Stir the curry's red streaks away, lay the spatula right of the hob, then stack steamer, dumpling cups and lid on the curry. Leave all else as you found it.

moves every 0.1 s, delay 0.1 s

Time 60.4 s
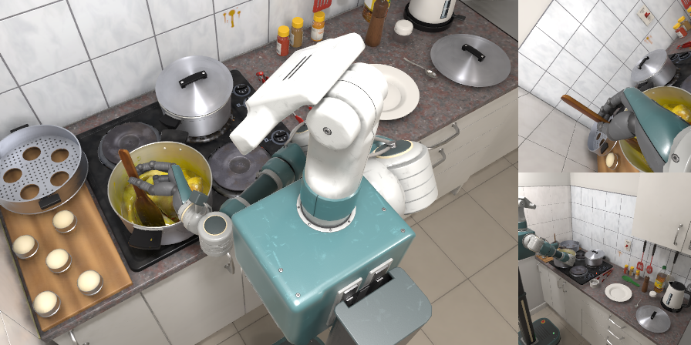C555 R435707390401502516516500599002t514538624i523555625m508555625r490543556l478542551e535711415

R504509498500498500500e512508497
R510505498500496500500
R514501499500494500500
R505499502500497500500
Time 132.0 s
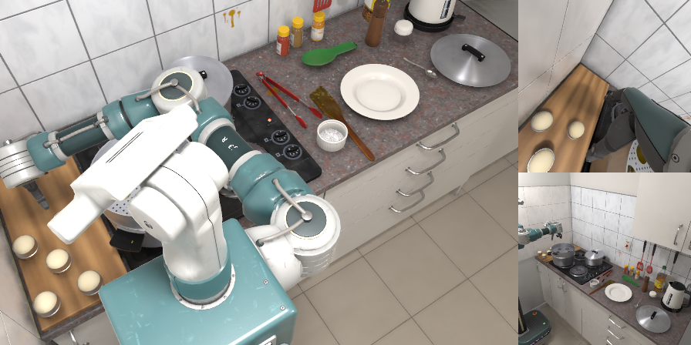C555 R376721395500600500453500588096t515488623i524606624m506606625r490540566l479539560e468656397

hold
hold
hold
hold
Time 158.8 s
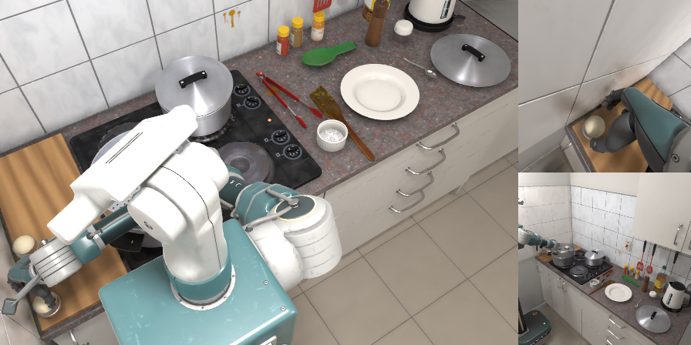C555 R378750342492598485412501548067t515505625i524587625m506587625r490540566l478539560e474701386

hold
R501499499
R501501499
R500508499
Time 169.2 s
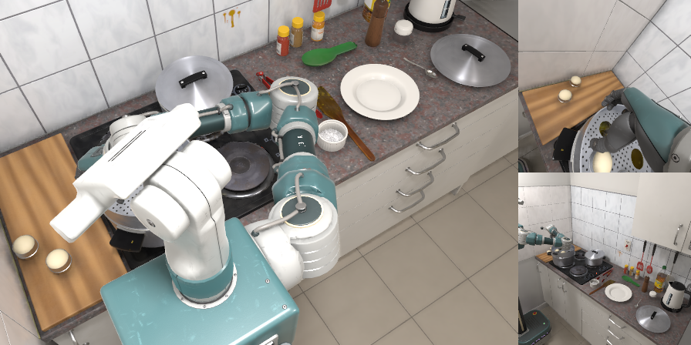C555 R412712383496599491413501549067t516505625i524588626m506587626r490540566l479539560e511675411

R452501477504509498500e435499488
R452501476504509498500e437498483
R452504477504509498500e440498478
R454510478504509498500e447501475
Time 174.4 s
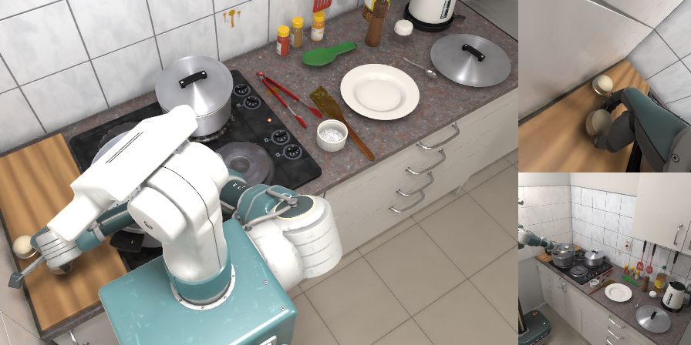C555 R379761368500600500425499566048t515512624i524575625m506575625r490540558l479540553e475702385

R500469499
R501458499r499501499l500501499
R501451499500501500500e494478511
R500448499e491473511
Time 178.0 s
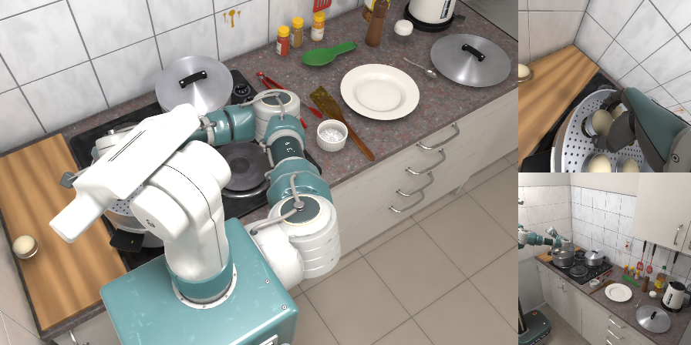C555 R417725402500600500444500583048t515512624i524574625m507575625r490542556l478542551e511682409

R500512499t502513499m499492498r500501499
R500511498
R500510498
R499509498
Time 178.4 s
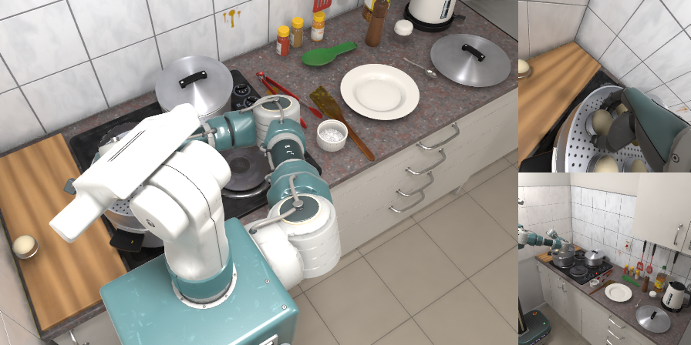C555 R417730402500600500444500583048t516512624i524574625m506574625r490543556l478542551e511685408

R499505499
hold
R500500498
Rt499513499
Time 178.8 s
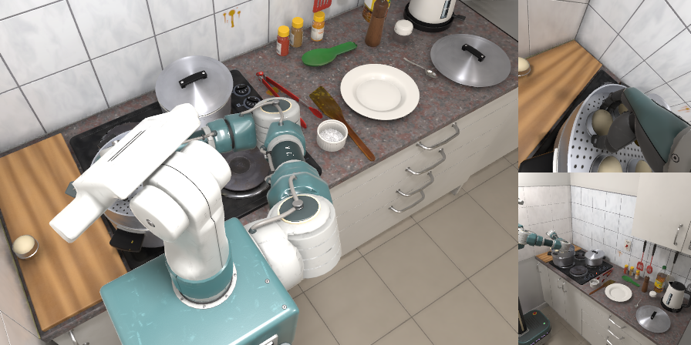C555 R417732402500600500444500583048t516512624i524574625m506574625r490543556l478542551e511686408

hold
R500499499
hold
hold
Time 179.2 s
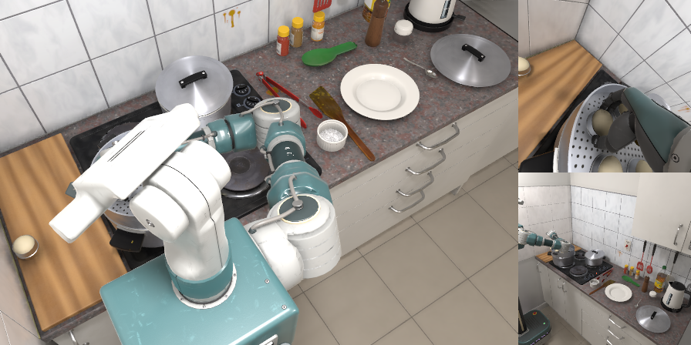C555 R417732402500600500444500583048t515512624i524574625m506574625r490543556l478542551e512686408

R500499499
hold
hold
Rt500510499i499496499m500495498
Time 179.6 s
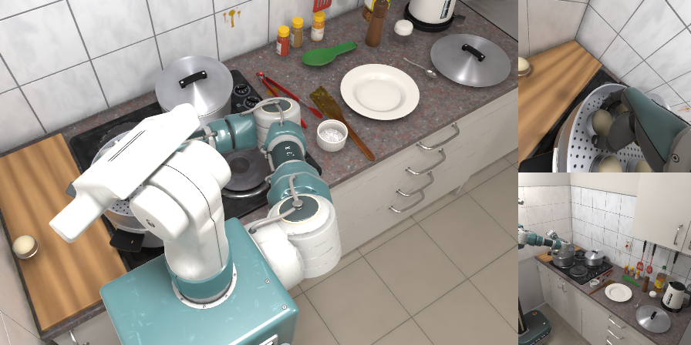C555 R417732402500600500444500583048t515512624i524574625m506574625r490543556l478542551e512686408

Rt500503500i500499500m500498500
Rt500499500i500501500m500501500
Rt500499500i500501500m500501500
Rt500498500i500502500m500502500
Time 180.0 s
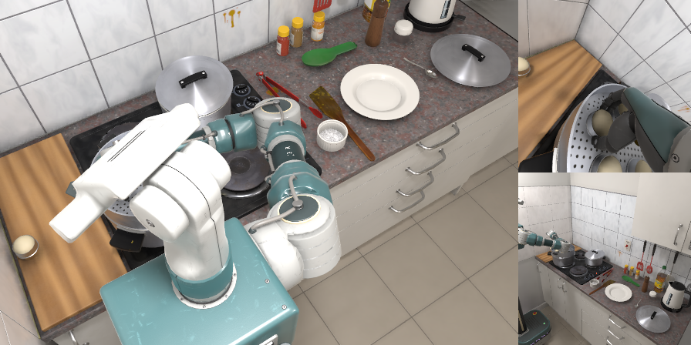C555 R417732402500600500444500583051t515510624i524575625m506576625r490543556l478542551e512686408

Rt500498500i500503500m500502500
Rt500495500i500507500m500507500r500499501l500499501
Rt500494500i500511500m500511500r500499502l500498504
Rt500497500r500498506l500499503
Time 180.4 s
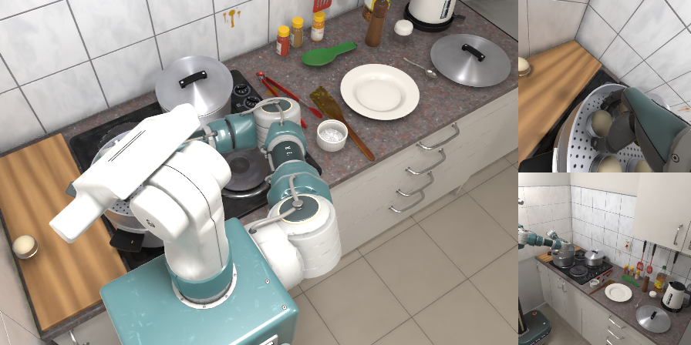C555 R417732402500600500444500583063t515505624i524583625m506583626r490542557l478540553e512686408

Rt500501500r500499504l501498503
Rr500497504l501499504
Rr500498503
R500498498r500499503l500501503
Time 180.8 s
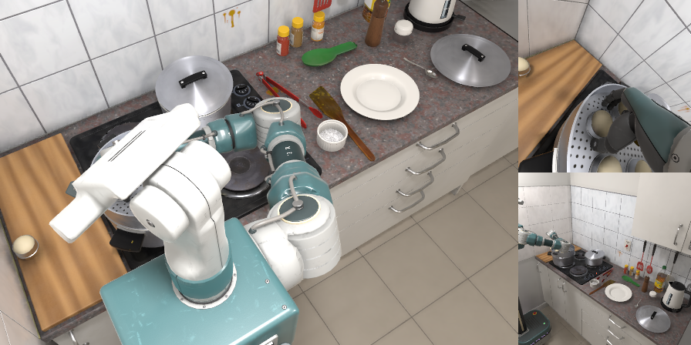C555 R417732402500600500444500583067t515506624i524588625m506588625r490539563l479539557e512686408

R500488498l500500502
R499476499r500501502e497486505
R497464498
R493459495500498500500
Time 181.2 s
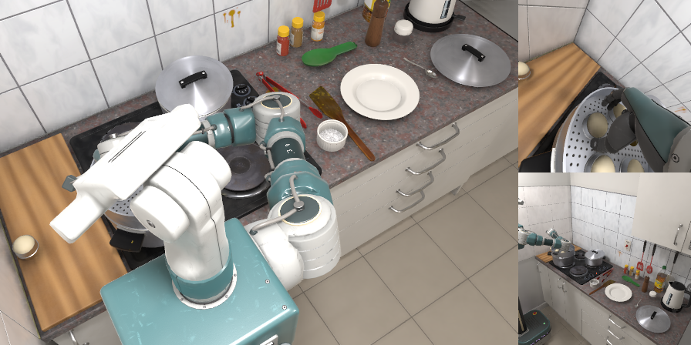C555 R417723402500600500444500583067t515506624i524588625m506588625r490540565l478539559e510681410

R479466489499495501500
R464478484498492502500r500500501
R453489481498490502500e464494494
R449497480498489502500e462497491
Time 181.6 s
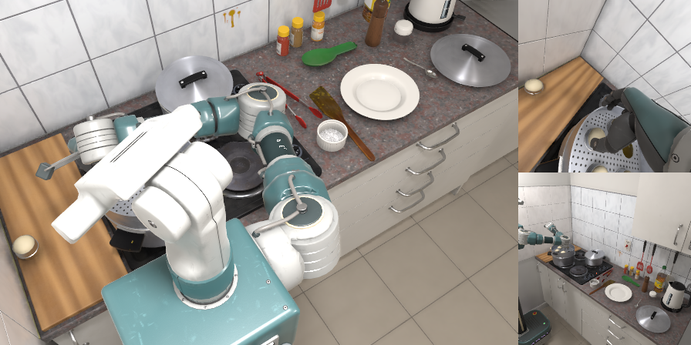C555 R403712396498600497435501576067t515506624i524588625m506588625r490540566l478539559e498676409

R449501480497489503500e463500488
R450502479497489503500e464501486
R451501479498489503500
R450501479498489503500
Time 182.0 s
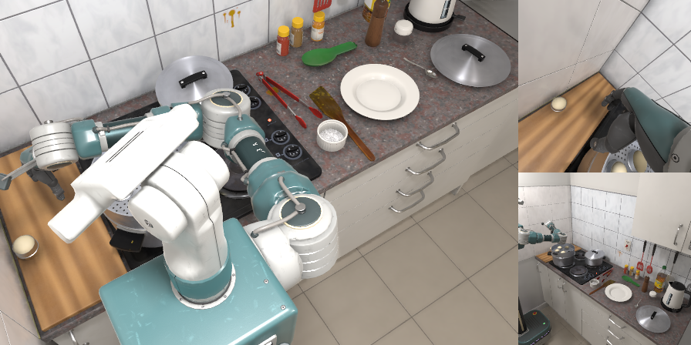C555 R381713388496600493423502564067t515506624i524588625m506588625r490540566l478539559e482676403

R449504480497489504500
R451509480497489504500e466496479
R460522483498491503500e472489483
R470534488499493502500e480495485
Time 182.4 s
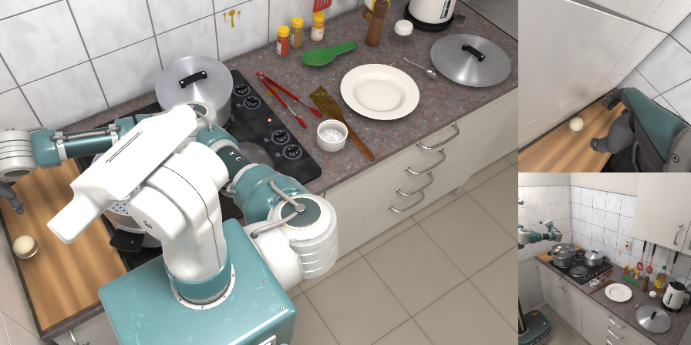C555 R361717379494599488414501551067t515506624i524588625m506588625r490540566l478539559e467674394

R484543494e489511487
R494548498500499501500e496524488
R500550500e500526490
R501547500500500501500e501527489
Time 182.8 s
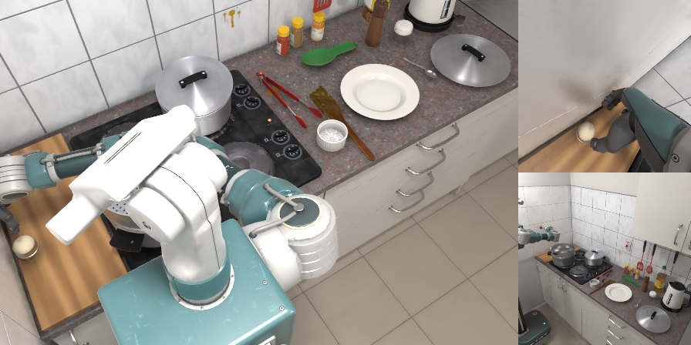C555 R356737378493599487412500548067t515506624i524588625m506588625r490540566l478539559e463681389

R501537499e501524489
R501527499e500516491
R501514499
hold
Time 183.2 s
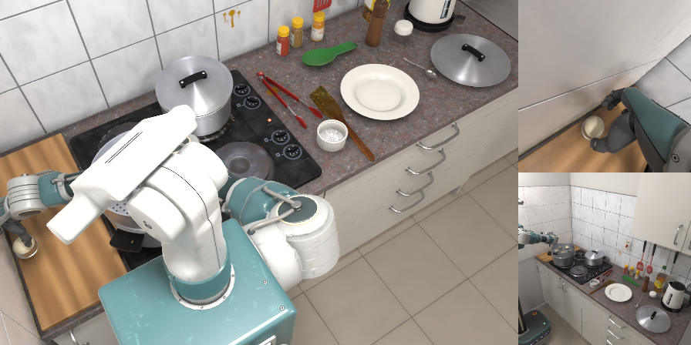C555 R356750378493599487412500548067t515506624i524588625m506588625r490540566l478539559e464688385

hold
hold
hold
hold
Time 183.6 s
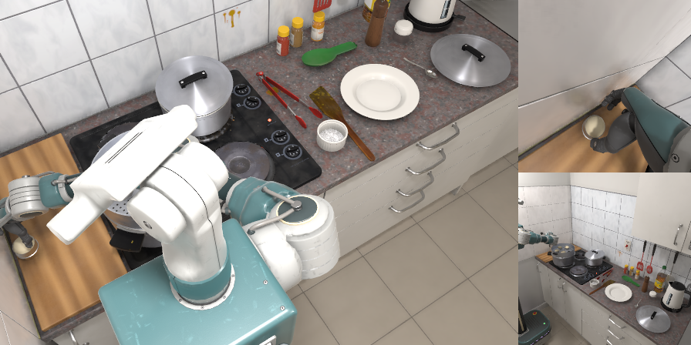C555 R356749378493599487412500548067t515506624i524588625m506588625r490540566l478539559e464688385

R502500499
hold
hold
hold
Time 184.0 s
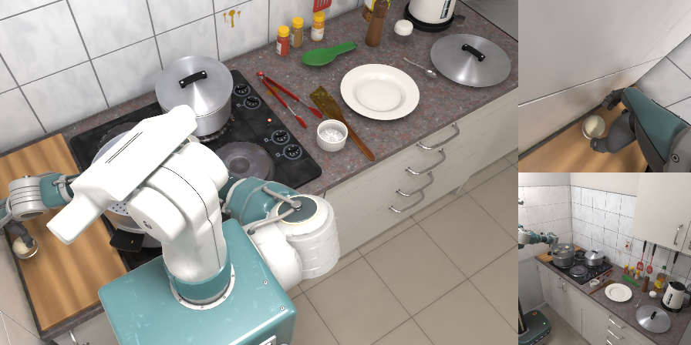C555 R356750378493599487412500548067t515506624i524588625m506588625r490540566l478539559e464688385

R500508500
R500517500
R500521499
R500519499
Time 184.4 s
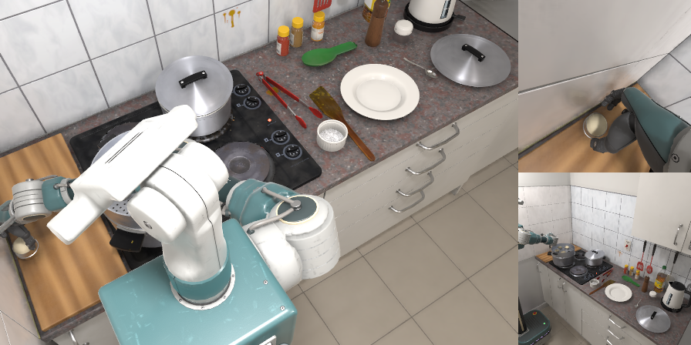C555 R356756378493599487412500548067t515506624i524588625m506588625r490540566l478539559e463691383

R501517499499500500500
R501514499
R501508499
hold
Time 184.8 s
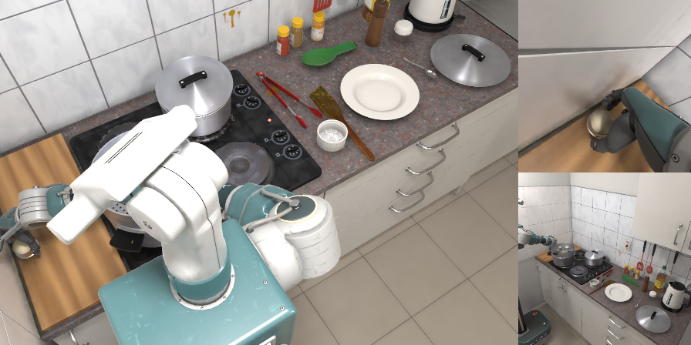C555 R356762378493599486412501548067t515506624i524588625m506588625r490540566l478539559e463694381

hold
hold
Rt500505500i500494500m500495500
hold
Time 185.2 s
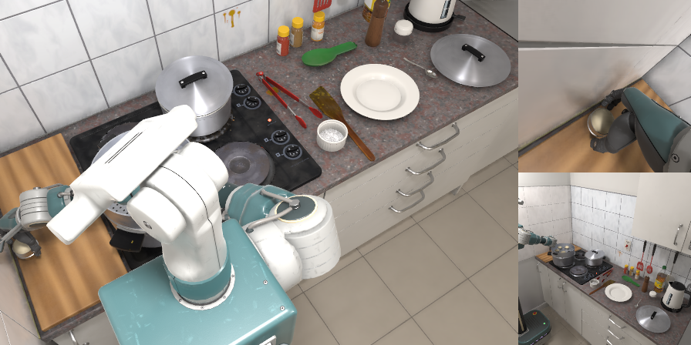C555 R356762378493599486412501548064t515507624i524586625m506587625r490540566l478539559e463694381

Ri500495500m500495500
Rt500504500i500495500m501495500
Rt500504500i500495500m501495500
Rt500504500i500495500m500495500
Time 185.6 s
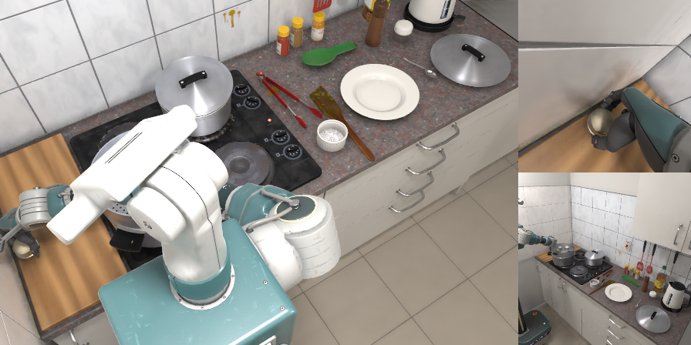C555 R356762378493599486412501548052t515513624i524579625m507580626r490540566l478539559e463694381

Rt500504500i500495500m500495500
Rt500502500i500499500m500499500
Rt501507499i499498500m500498499r500501498l501500499
Rt501512499i499496500m500496499r500500497l501500497
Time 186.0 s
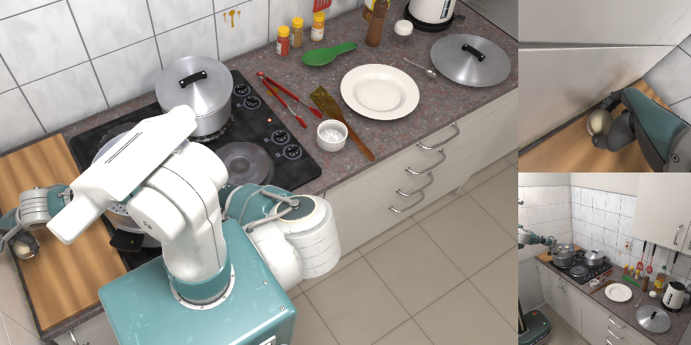C555 R356762378493599486412501548050t515513624i524577625m507578626r490540566l479539559e463694381

Ri499495499m500495498r500500497
Rt500512499i499493499m500493499r500500497l501500497
Rr500500497
Rr500500497l501501498
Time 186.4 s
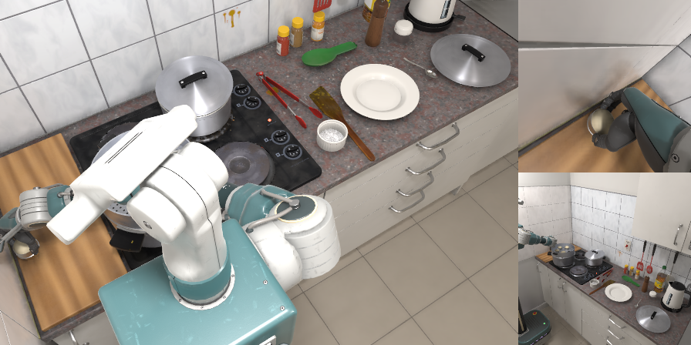C555 R356762378493599486412501548048t515514624i524577625m507578626r490540562l479539556e463694381

Rt501513498r500500497l500500498
R501493499
R501481499i500494499r500501497l500500498
R500466499e502484512
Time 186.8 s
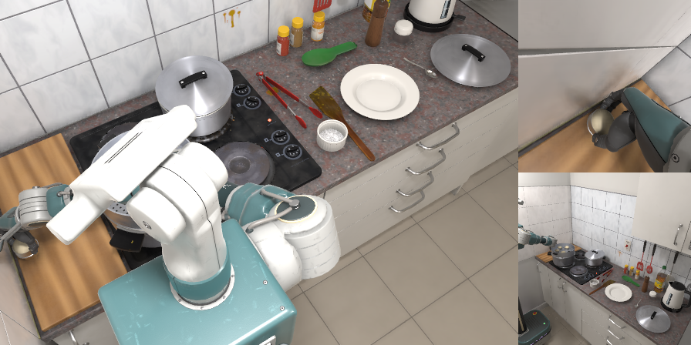C555 R356758378493599486412501548048t515515624i524577625m507578626r491540559l479539553e463693382

R501453499500499500500e502477516
R501445499r499501499l500501499e502474516
R501444498e501474513
R501444498e500472511
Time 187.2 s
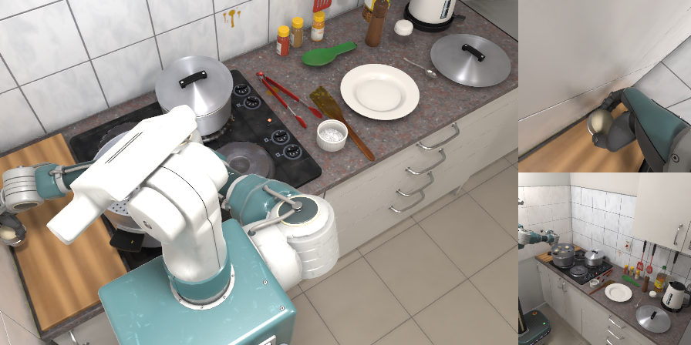C555 R356737378493599486412500547048t515515624i524577625m507578626r490541557l479540552e464682389

R501443498500499500500r500501499l500501499e499465511
R506446502e502462513
R516450508e512469517
R529462515500499500500e524481522
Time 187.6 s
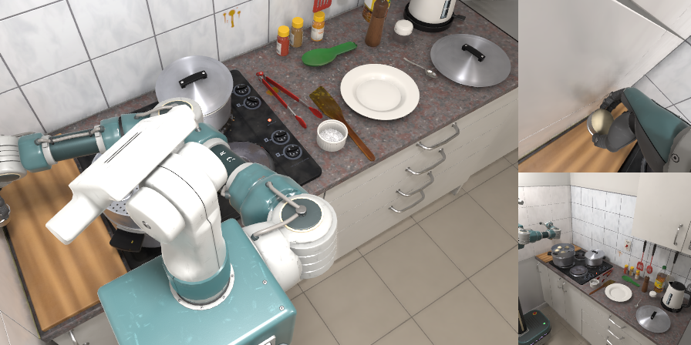C555 R359713380493599486412500547048t515515624i524577625m507578626r490542556l478541551e467668395

R541479522e536493526
R548492526500499500500e545498527
R549498527500498500500e549503524
R548500526e549510519
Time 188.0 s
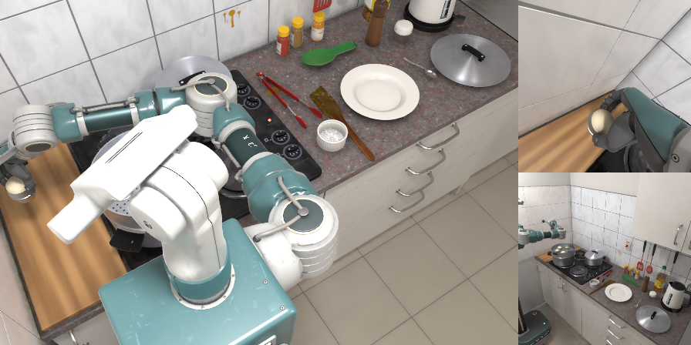C555 R378708391492599486411499545048t515515624i524577625m507578626r490542556l478541551e485666406

R548501525e549511515
R548500526500498499500e549506512
R548500526e551500510
R547500526500499500500e549500506
